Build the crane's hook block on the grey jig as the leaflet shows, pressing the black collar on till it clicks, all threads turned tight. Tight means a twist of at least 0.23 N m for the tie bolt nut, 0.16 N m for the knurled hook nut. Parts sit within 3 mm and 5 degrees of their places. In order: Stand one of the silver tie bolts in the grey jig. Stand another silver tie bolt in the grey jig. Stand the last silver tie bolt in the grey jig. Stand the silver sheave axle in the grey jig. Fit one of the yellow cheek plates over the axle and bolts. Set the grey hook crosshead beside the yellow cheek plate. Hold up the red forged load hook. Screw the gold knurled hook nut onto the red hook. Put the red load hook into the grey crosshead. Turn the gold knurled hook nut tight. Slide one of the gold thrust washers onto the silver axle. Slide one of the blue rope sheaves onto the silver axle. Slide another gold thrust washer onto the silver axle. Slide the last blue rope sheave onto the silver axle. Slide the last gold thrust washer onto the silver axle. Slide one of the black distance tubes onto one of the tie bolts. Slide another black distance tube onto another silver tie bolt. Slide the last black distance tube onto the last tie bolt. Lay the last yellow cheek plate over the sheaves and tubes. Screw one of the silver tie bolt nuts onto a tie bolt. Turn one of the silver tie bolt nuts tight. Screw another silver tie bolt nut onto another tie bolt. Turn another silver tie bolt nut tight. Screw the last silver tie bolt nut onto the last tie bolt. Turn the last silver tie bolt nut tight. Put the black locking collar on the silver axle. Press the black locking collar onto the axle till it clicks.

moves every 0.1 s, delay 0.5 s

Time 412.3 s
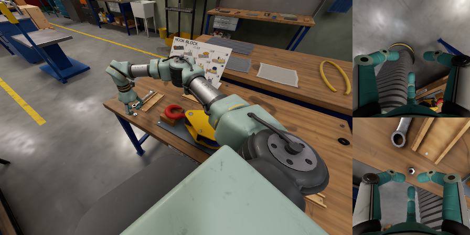C550 R436629365500600500583500444028t500478633i519511633m481511632e504560349 L358581244500600500432500573057t500536638i532482638m468482638e368533174 E463550

R502523500
R502520500
R502516500
hold
hold
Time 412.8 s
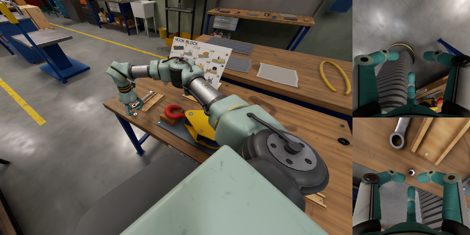C550 R436631365500600500582500443028t500478633i519511633m481511632e504562349 L358581244500600500432500573057t500536638i532482638m468482638e368533174 E463550

hold
Rt500504500i496497500m503498500
R501499499m504497500
Rt500504500i495497500m504497500
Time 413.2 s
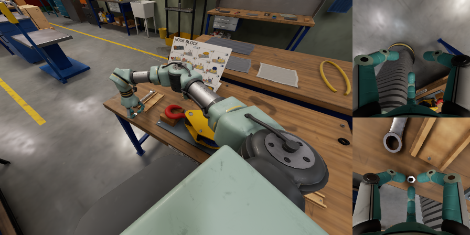C550 R436638365500600500581500442028t500478633i519511633m481511632e504566348 L358581244501600500432500573057t500536638i532482638m468482638e368533174 E463550

Rt500504500i495497500m504497500
Rt500504500i495497500m504498500
Rt500504500i495497500m504498500
Rt500499500i499499499m501500500
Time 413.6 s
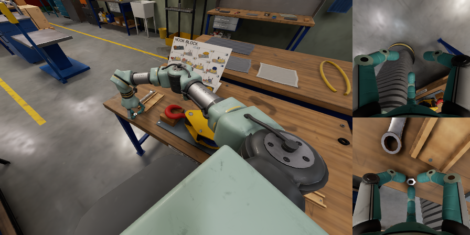C550 R436639365500600500582500442026t500479633i518511633m482511633e503567348 L358581244500600500432500573057t500536638i532482638m468482638e368533174 E463550

Rt500501498i497498497m503498497
Rt500503497i494497495m506497495
Rt500505497m506497495
Rt500502499i496498498m503498498
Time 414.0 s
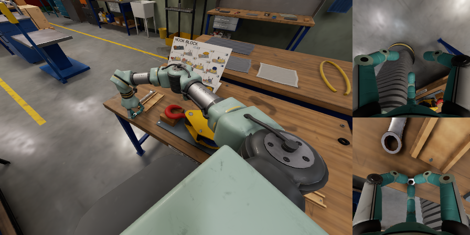C550 R436639365500600500582500442014t500484633i513507633m486507633e503567348 L358581244501600500432500573057t500536638i532482638m468482638e368533174 E463550

Rt500503499m504498498
Rt500503498i495497497
Rt500504498m505497497
Ri494496496m506496497
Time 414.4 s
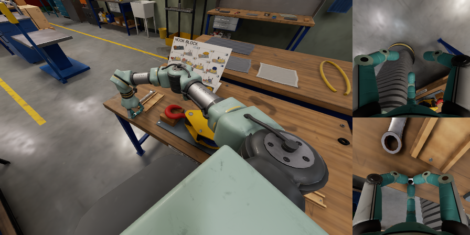C550 R436639365500600500582500442012t500485632i511506632m488507632e503567348 L358581244500600500432500573057t500536638i532482638m468482638e368533174 E463550

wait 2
R502495500
R502490500
R504482500500497500500e504494501
R508474501500493501500
R521469504500484501500
R534467508501475500500
R550468512500467500500
R560470513500461500500
